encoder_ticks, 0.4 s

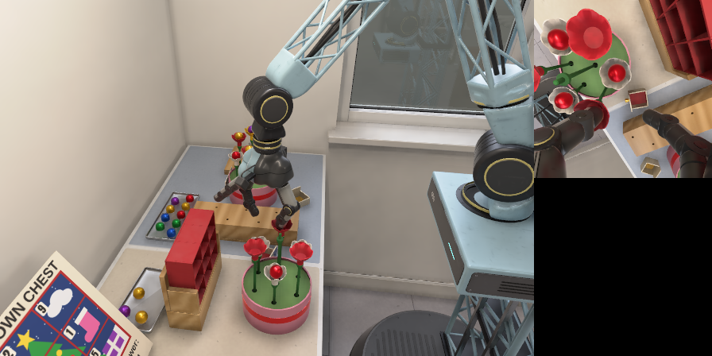R joints 17 21 34 120 -16 44 55, 582 113 221, 0 0 -100, 88 -47 0, 52, tips 0 -38 176, 30 125 157, 0 37 178, -30 125 157. Torso joints 485. Base. Camera 473 820 786, 13 -83 -54, -99 -16 0
2238,2281,2434,3412,1862,2552,2679,52,0,-38,176,30,125,157,0,37,178,-30,125,157,485,0,0,2048

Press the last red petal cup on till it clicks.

2229,2294,2425,3417,1850,2536,2689,52,0,-39,176,30,124,157,0,37,178,-30,125,157,485,0,0,2048
